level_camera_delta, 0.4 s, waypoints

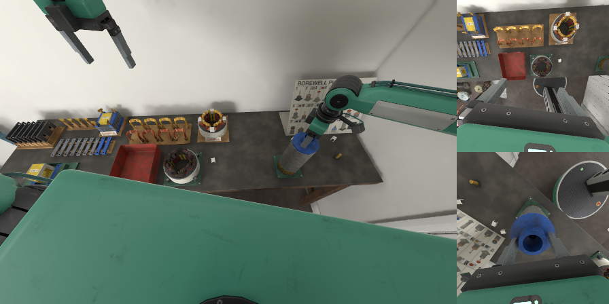R 310 484 341, 1 100 -1, -63 0 -78, 64. L -307 218 400, 0 100 0, 98 0 -18, 110. Base. Camera 743, 0 86 50, 100 0 0

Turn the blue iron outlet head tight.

R501499500500398501500 L500500500500500500500
